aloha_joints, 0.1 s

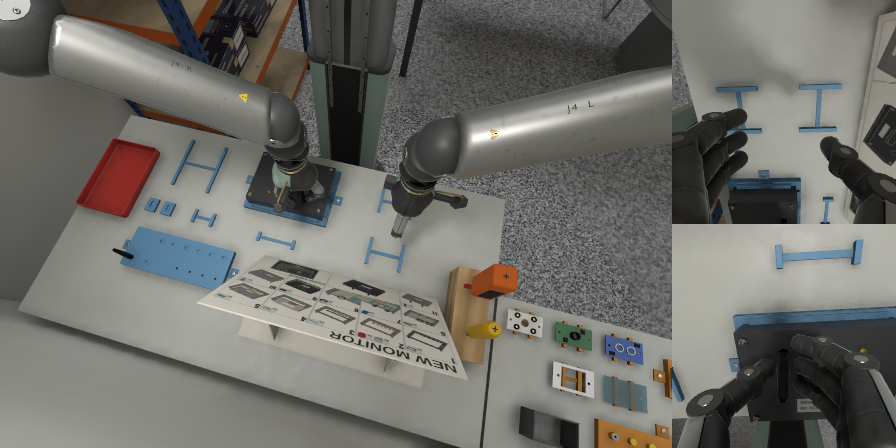R joints 83 2 -129 108 -54 -17 -79, 323 -9 84, -1 0 -100, 3 -100 0, 16, tips 0 -18 145, 23 16 147, 0 16 147, -23 16 147. L joints 85 47 -125 127 -60 -25 -22, 330 226 129, -1 0 -100, 99 -11 -1, 69, tips 0 44 145, 23 -43 147, 0 -43 147, -23 -43 147. Torso joints 924. Base. Camera 621 170 789, -33 -11 -94, -26 96 -2
[1.477, 0.824, -2.176, 2.209, -1.041, -0.432, -0.392, 0.55, 0.000, 0.044, 0.145, 0.023, -0.043, 0.147, 0.000, -0.043, 0.147, -0.023, -0.043, 0.147, 1.456, 0.031, -2.252, 1.883, -0.935, -0.304, -1.378, 0.13, 0.000, -0.018, 0.145, 0.023, 0.016, 0.147, 0.000, 0.016, 0.147, -0.023, 0.016, 0.147, 0.924, 0.000, 0.000, 0.000]

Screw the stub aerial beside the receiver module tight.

[1.477, 0.824, -2.176, 2.209, -1.041, -0.433, -0.392, 0.55, 0.000, 0.044, 0.145, 0.023, -0.042, 0.147, 0.000, -0.043, 0.147, -0.023, -0.043, 0.147, 1.454, 0.031, -2.253, 1.881, -0.934, -0.305, -1.377, 0.05, 0.000, -0.013, 0.145, 0.023, 0.011, 0.147, 0.000, 0.011, 0.147, -0.023, 0.011, 0.147, 0.924, 0.000, 0.000, 0.000]
